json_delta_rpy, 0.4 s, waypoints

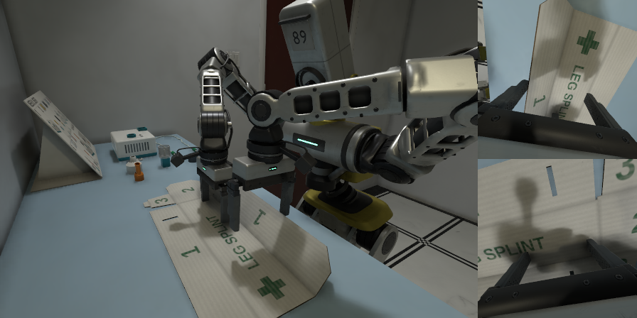R 397 -32 15, 2 0 -100, -7 -100 0, 109. L 384 140 71, 4 -1 -100, 100 -4 4, 110. Base. Camera 664 487 344, -52 -79 -33, -83 55 0

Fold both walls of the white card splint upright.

{"right": {"position": {"x": -2.6, "y": -1.0, "z": -21.0}, "rotation": {"roll": -0.2, "pitch": 1.0, "yaw": 1.8}, "grip": 1.00}, "left": {"position": {"x": 57.9, "y": -1.5, "z": 10.7}, "rotation": {"roll": -0.2, "pitch": -1.0, "yaw": 0.3}}}
